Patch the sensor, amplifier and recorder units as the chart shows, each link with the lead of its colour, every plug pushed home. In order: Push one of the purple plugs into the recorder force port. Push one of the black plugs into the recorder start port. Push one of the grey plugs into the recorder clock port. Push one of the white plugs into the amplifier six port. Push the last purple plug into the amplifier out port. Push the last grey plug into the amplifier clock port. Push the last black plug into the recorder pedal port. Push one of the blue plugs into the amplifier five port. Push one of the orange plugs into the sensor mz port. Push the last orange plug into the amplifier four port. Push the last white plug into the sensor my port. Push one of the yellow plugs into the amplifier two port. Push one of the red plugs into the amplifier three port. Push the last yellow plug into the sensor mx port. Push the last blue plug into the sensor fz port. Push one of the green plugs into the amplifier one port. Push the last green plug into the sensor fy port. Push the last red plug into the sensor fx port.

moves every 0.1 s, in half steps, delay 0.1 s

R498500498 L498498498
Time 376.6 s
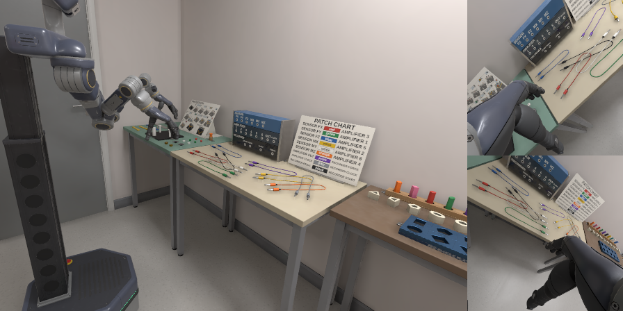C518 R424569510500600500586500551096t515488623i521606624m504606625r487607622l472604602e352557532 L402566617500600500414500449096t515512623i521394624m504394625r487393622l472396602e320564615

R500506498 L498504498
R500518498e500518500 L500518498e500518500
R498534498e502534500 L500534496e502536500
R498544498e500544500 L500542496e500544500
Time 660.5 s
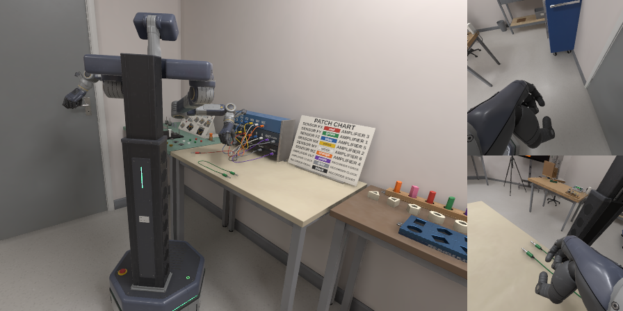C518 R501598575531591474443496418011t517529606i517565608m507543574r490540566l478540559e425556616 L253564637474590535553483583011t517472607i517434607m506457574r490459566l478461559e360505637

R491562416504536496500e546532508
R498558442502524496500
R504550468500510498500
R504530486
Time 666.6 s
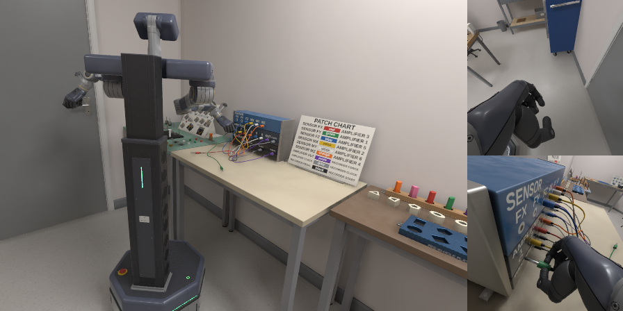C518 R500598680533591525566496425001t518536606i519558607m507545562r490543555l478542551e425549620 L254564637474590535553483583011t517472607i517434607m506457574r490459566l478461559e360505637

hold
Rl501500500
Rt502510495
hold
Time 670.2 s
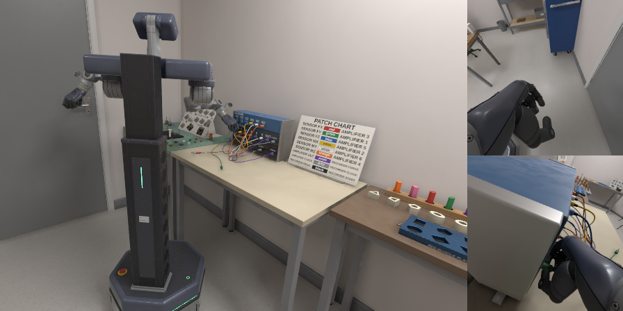C518 R507598688528594521566497425000t516536605i518558607m507545562r489544555l477542551e439545628 L253564637474590536553483583011t517472607i517434607m506457574r490459566l478461559e360506637

hold
hold
R508498502t503510495i502489494
R504498498t501500500i500499500
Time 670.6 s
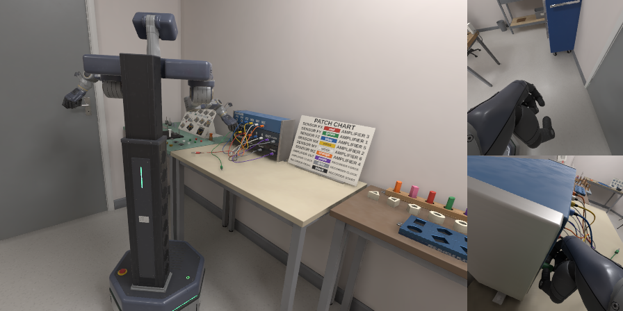C518 R507598688529593521566497425000t515536605i518558607m507545562r489544555l477542551e439545627 L253564637474590536553483583011t517472607i517434607m506457574r490459566l478461559e360505637

R504498498t501498500i500501500
R502494496t501497501i500503500
R492474488t501496501i500503499e480484498
R480448476500502500500t500495500i499505499m500499503r500499502l501499502
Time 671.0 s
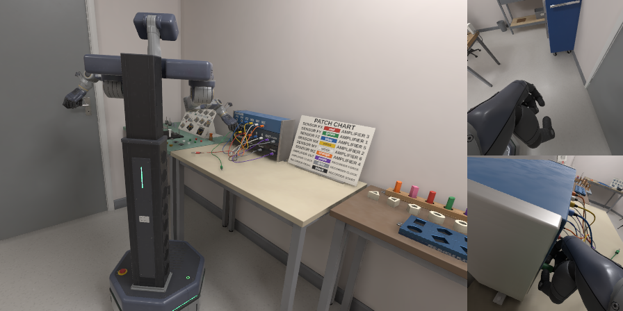C518 R507597687529593521566497425005t516533606i518560608m507545562r489544555l477542551e436544627 L254564638474590535553483583011t517472607i517434607m506457574r490459566l478461559e360505637

R468432454500510500500t501496500i499504500m500499506r501497504l500499503
R462428436500520500500m500500507r501498507l501498503
R468436422500534502500i500501501m500500506r500499504l501498505e462472488
R479448412498548502500m500500506r500500502l501499503e478470494
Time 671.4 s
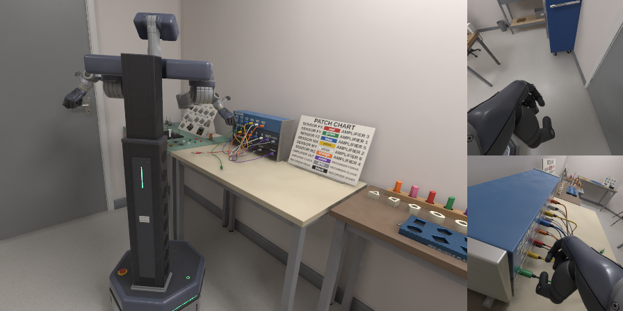C518 R500582676531593519558497418011t517528606i518565607m507544568r490541561l478541554e424538623 L253564637474590536553483583011t517472607i517434607m506457574r490459566l478461559e360505637

R487458410498554502500r500500502
R491466410500556502500l500500502
R493478412500558502500m499500501r500500502e500474504
R493488412500558502500r500500502e498448506
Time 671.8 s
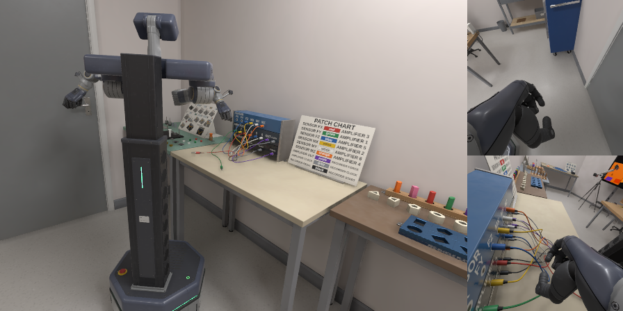C518 R496573656534594506520498402011t517528606i518565608m507544573r490541563l478540557e422533622 L254564637474590535553483583011t517472607i517434607m506457574r490459566l478461559e360505637

R493500412498556502500m500500501l501500501e502456506
R493510414498556502500e504466504
R493522414500556502500r500499501e508472506
R493532414500556502500l500499501e510492506
